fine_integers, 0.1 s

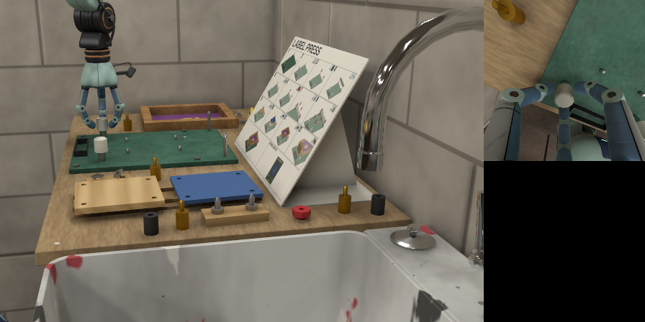R 197 395 56, 0 0 -100, 19 -98 0, 36, tips 0 -26 147, 22 13 147, -23 13 146. Base. Camera 543 -974 391, 0 95 -30, 100 0 1
19719,39470,5620,-31261,-3016,-15,3607,0,-2606,14668,2213,1285,14691,-2308,1292,14629,0,0,0

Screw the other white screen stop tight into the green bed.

19726,39473,5594,-29697,-10217,-13,3728,0,-2674,14664,2313,1347,14694,-2260,1351,14621,-2,0,0
